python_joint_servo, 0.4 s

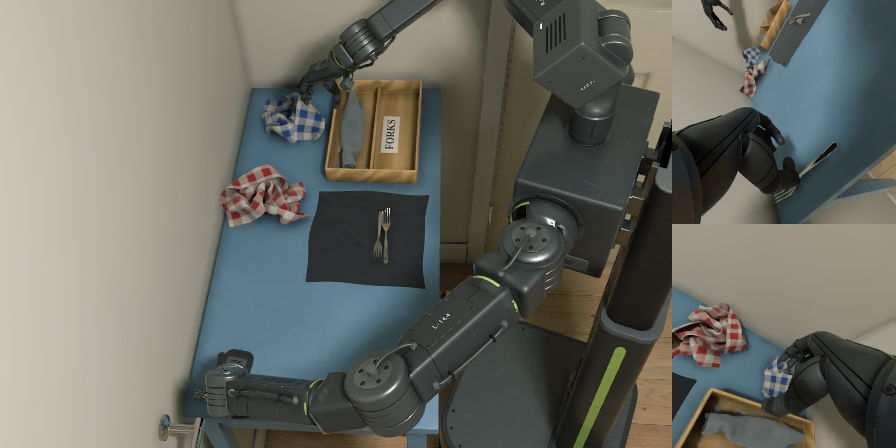R joints 114 34 -124 94 -107 48 -114, 617 -141 982, 0 0 -100, 100 9 0, 54, tips 13 6 105, 18 73 105, 3 73 105, -10 73 102, -23 75 92. L joints 84 71 -111 69 142 -50 -105, 515 455 834, 23 7 -97, -31 95 0, 11, tips 14 -23 91, 15 -56 92, 6 -37 63, -8 -34 55, -18 -32 50. Torso joints 698. Base. Camera -14 917 2154, 31 -52 -79, -90 -42 -8
right.servo_j([1.987, 0.588, -2.164, 1.644, -1.862, 0.834, -1.998])
right.gripper.move(0.054)
right.move_thumb(0.013, 0.006, 0.105)
right.move_index(0.018, 0.073, 0.105)
right.move_middle(0.003, 0.073, 0.105)
right.move_ring(-0.010, 0.073, 0.102)
right.move_little(-0.023, 0.075, 0.092)
left.servo_j([1.458, 1.243, -1.934, 1.206, 2.486, -0.874, -1.833])
left.gripper.move(0.011)
left.move_thumb(0.014, -0.023, 0.091)
left.move_index(0.015, -0.056, 0.092)
left.move_middle(0.006, -0.037, 0.063)
left.move_ring(-0.008, -0.034, 0.055)
left.move_little(-0.018, -0.032, 0.050)
torso.move(0.698)
base.move(0.000, 0.000, 0.000)

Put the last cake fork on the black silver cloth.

right.servo_j([1.988, 0.589, -2.164, 1.645, -1.862, 0.834, -1.997])
right.move_thumb(0.013, 0.007, 0.105)
right.move_index(0.018, 0.072, 0.105)
right.move_little(-0.023, 0.074, 0.092)
left.servo_j([1.361, 1.166, -1.872, 1.040, 2.544, -0.918, -1.922])
